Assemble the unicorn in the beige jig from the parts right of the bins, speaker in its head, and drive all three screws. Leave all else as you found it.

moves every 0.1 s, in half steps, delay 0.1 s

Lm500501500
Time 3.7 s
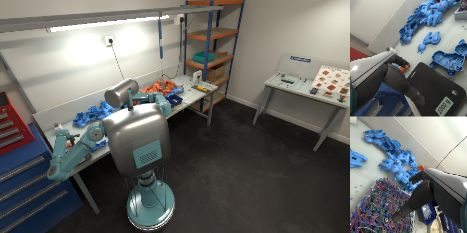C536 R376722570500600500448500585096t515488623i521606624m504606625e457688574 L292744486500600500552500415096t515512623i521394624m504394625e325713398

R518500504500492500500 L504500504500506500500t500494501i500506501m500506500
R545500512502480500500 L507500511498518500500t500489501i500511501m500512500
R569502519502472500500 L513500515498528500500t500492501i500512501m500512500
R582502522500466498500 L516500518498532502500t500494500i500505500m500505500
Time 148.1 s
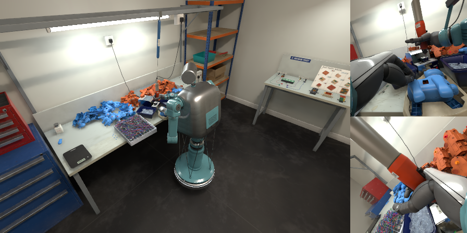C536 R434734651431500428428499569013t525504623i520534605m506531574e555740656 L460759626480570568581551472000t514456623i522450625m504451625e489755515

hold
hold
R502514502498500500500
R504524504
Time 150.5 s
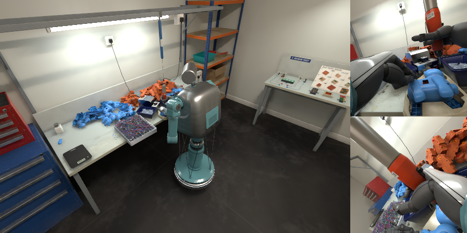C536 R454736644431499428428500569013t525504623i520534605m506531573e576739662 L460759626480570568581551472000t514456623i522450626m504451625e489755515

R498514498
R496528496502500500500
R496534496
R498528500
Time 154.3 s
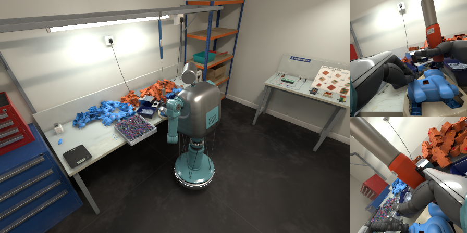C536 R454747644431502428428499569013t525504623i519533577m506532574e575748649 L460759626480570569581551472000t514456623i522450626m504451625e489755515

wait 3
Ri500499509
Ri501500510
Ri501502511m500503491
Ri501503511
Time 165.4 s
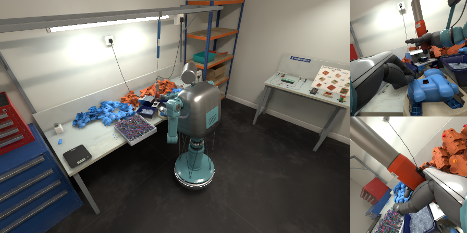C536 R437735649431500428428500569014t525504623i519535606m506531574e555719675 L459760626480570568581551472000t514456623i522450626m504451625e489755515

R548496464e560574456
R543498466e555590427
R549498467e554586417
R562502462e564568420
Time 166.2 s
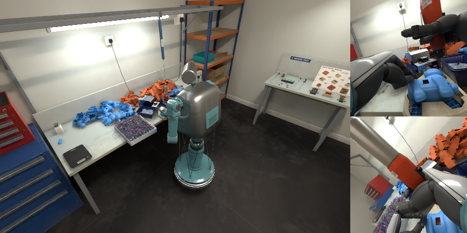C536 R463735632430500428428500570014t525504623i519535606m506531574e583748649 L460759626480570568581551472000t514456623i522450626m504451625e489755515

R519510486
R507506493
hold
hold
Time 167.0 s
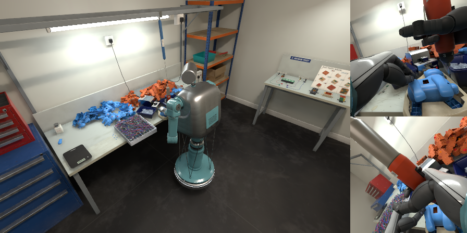C536 R467736629431500428428500569014t525504623i519535606m506531574e589748646 L460759626480570568581551472000t514456623i522450626m504451625e489755515

R490528499
R492532497
R498528498
R500524500
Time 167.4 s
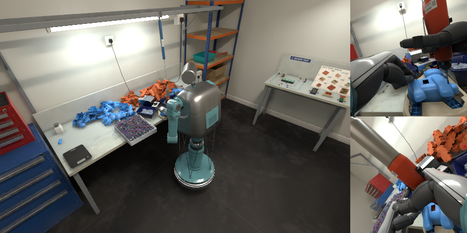C536 R465741629431500428428500569014t525504623i519535606m506531574e588747648 L460759626480570568581551472000t514456623i522450626m504451625e489755515

R500520500
R500512500
hold
hold
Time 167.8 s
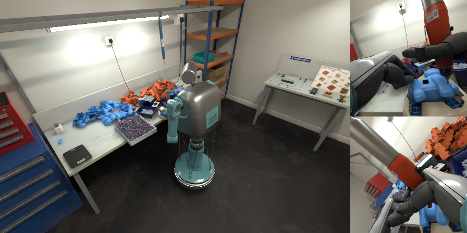C536 R466744629431500428428500569014t525504623i519535606m506531574e588746651 L460759626480570568581551472000t514456623i522450626m504451625e489755515

R500508500
R500514500502502502500
R500516500
R500514500
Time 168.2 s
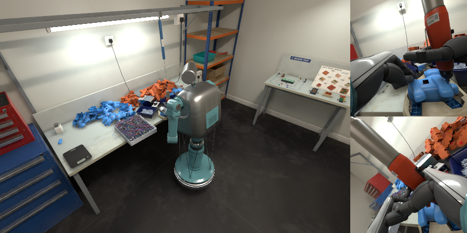C536 R466746629430500428428499570014t525504623i519535606m506531574e587745653 L460760626480570568581551472000t514456623i522450626m504451625e489755515

hold
hold
hold
hold
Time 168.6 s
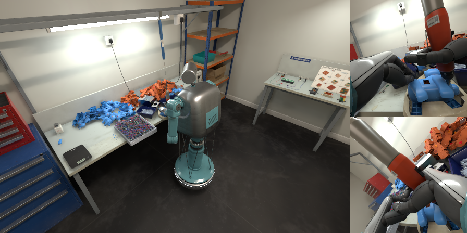C536 R466747629430501428428499570014t525504623i519535606m507531574e587744653 L460760626480570568582551472000t514456623i522450626m504451625e489755515

R500508498
R500510498
hold
hold
Ri500497492
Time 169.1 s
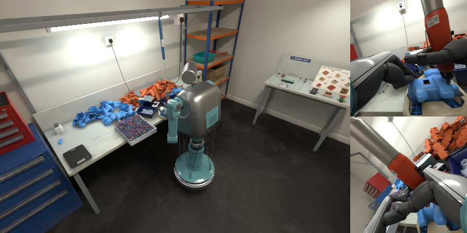C536 R466747629430501428428499570014t525504623i519535606m507531574e587744653 L460760626480570568582551472000t514456623i522450626m504451625e489755515

Ri499495490
Ri499496490
Ri499497490
Ri500499491
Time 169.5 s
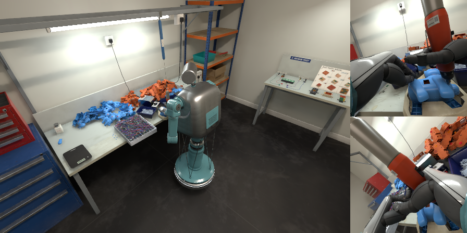C536 R465747629430501428428499570012t525504623i519531597m507531574e587745653 L460760626480570568582551472000t514456623i522450626m504451625e489755515

Ri500500492
Ri501501492
Ri501501492
Ri501500491
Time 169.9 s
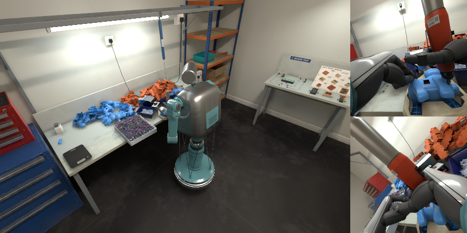C536 R466747629430501428428499570011t526504623i519530587m507531573e587745653 L460760626480570568582551472000t514456623i522450626m504451625e489755515

Ri500500490
Ri500500490
Ri499501490
hold
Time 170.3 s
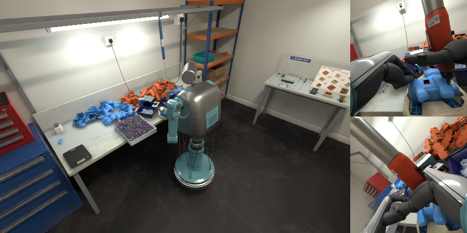C536 R466747629430501428428499570011t526504623i519531580m507531573e587745653 L460760626480570568582551472000t514456623i522450626m504451625e489755515

hold
Ri501504495
hold
Ri501504496
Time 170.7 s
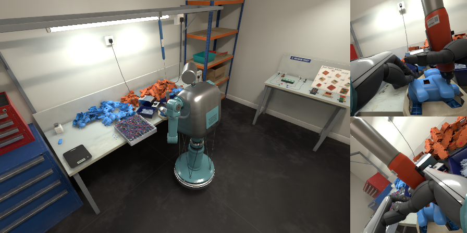C536 R466747629430501428428499570012t526504623i519532576m507531574e587744653 L460760626480570568582551472000t514456623i522450626m504451625e489755515

hold
hold
hold
hold
hold
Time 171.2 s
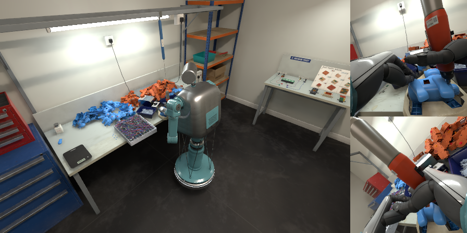C536 R466747629431501428428499569013t526504623i519533577m507532574e587744654 L460760626480570568582551472000t514456623i522450626m504451625e489755515

hold
Ri500499509
Ri501500510
Ri501501511
Ri501503510
Ri500502509
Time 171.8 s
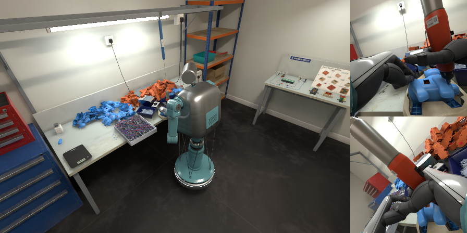C536 R466747629430501428428499569013t526504623i520532588m507532574e587744654 L460760626480570568582551472000t514456623i522450626m504451625e489755515

Ri499500507
Ri499499506
Ri499499506
Ri500500506
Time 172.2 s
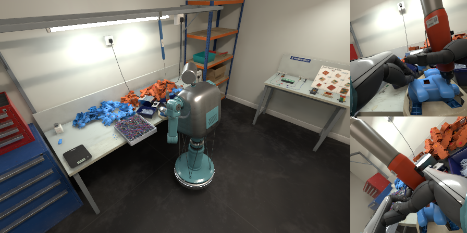C536 R466747629430501428428499570013t526504623i520533599m507532574e587744653 L460760626480570568582551472000t514456623i522450626m504451625e489755515

Ri500501505
hold
hold
R500490496
R500472496
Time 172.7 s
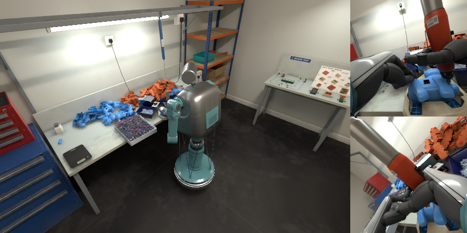C536 R466747629430501428428499570014t526504623i519534605m507532574e587744653 L460760626480570568582551472000t514456623i522450626m504451625e489755515

R500454498
R500452500
R500464500
R500478500
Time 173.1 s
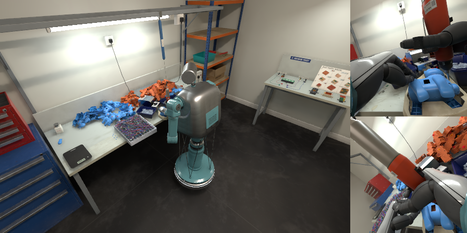C536 R466740629431500428428499569013t526504623i519534606m506531574e588748646 L460760626480570568582551472000t514456623i522450626m504451625e489755515

R500490502
hold
hold
R500500500
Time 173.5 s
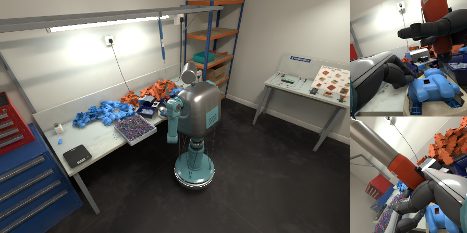C536 R466737629430500428428500570013t526504623i519534606m506531574e588749644 L460760626480570568582551472000t514456623i522450626m504452625e489755515

hold
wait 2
R480486522 L501484490i499506498m500502499
R460470544 L500462480t501505501i500498500m500494501
R448460557 L496440476t501518502i500482502m499482502
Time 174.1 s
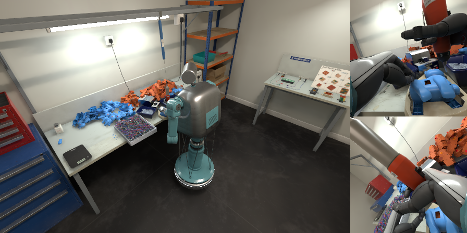C536 R462733634430499428428499570013t526504623i519534606m506531574e583748648 L460756624480571568582550472000t514458623i522450625m504451625e489755514

R449462555500498498500 L495432473t501527501i501473501m499472501e482498496
R460468544 L492432477t501524500i499474500m501479499e478500504
R473480532 L490438483i499483498m501485499e479500512
R487492515 L491454487t500506500
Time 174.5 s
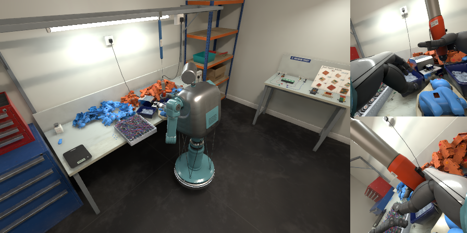C536 R453727643431500427427500569013t526504623i519534606m506531574e574743656 L458742619480571568582550472045t515484624i522423626m504425625e485755514

L495472491m500496500
R500500500 L496488498
L498496500
hold
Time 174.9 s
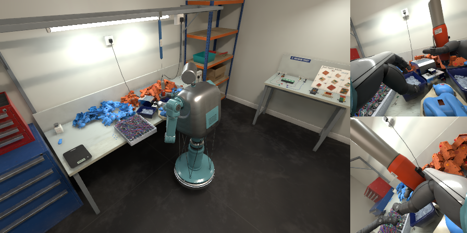C536 R452726644431500428428500569013t526504623i519534606m506531574e573743657 L457738618480571568582550471050t515486625i521420625m504421625e484755515

hold
hold
hold
hold
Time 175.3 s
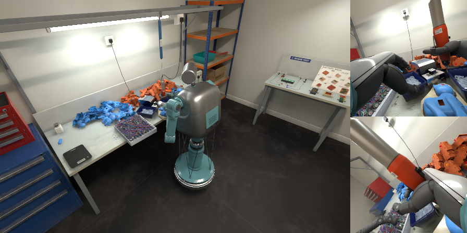C536 R452726644431500428428500569013t526504623i519534606m506531574e573743656 L457738618480571568582550472050t515486625i521420625m504421625e484755515

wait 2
Rt490507502i502542520m498526541
R504500504502502500500t491502502i502551520m498581550
R518500520t493495501i501550514m498591539
R536502540t497487500i500533502m500554512
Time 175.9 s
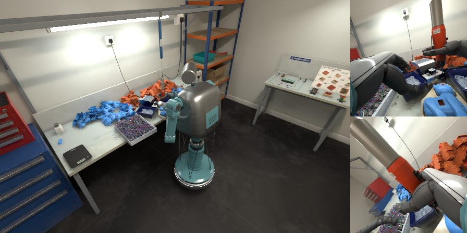C536 R454726645430500428428499570067t517506625i521581626m504595626e575743657 L457738618480571568582550472050t515486625i521420625m504421625e484755515

R551502553t498489500m500506499
R555500557i500508499m500486502
R557500556
R564502550
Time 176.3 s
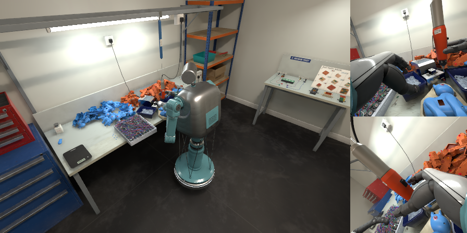C536 R465727657430501428428499570089t515495625i521598626m504600625e587736664 L457738618480571568582550472050t515486625i521420625m504421625e484755515

R575504533
R587508516m500499500
R594510503
R597510495
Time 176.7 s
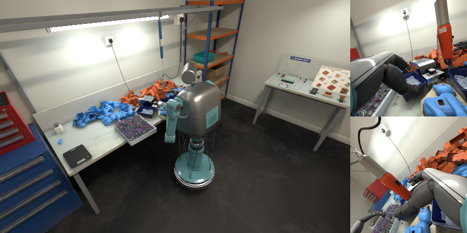C536 R483728662430501428428499570088t515495625i521598625m504599625e603737658 L457738618480571568582550471050t515486625i521420625m504421625e483755515

R591510491
R581510490
R559508494
R536506497
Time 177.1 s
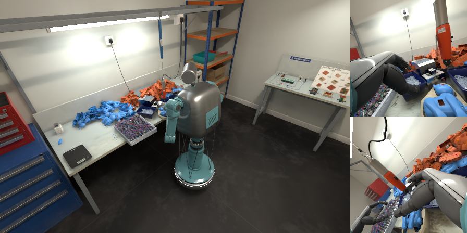C536 R499730660430501428428499570088t515495625i521598625m504599625e615736650 L457738618480571568582550471050t515486625i521420625m504421625e483755515

R516502498
hold
hold
hold
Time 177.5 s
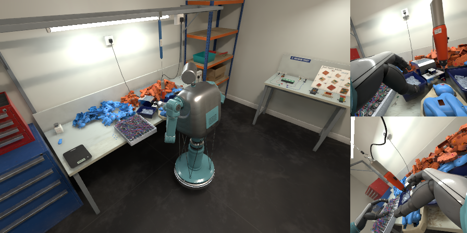C536 R502730660430501428428499570088t515495625i521598625m504599625e618735647 L457738618480571568582550472050t515486625i521420625m504421625e484755515

hold
R482482500
R464464501e484482547
R464462501e481478548
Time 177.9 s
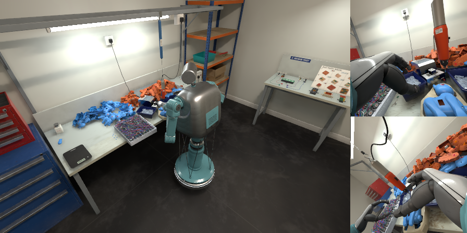C536 R499726660431500428428499569088t515495625i521598625m504599625e616734651 L457738618480571568582550472050t515486625i521420625m504421625e484755515

R476474500e487484533
R488486499e492492517
Re497498506
hold
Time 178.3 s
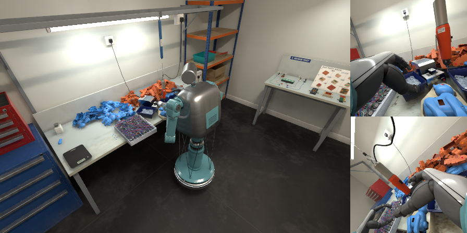C536 R495723660430500428428499570088t515495625i521598625m504599625e615732656 L457738618480571568582550472050t515486625i521420625m504421625e484755515

hold
hold
R500500500
hold
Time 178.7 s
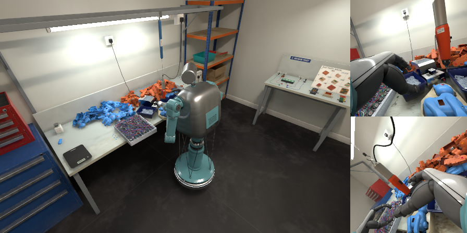C536 R495723660430500428428499570088t515495625i521598625m504599625e615732656 L457738618480571568582550472050t515486625i521420625m504421625e484755515

hold
hold
hold
hold
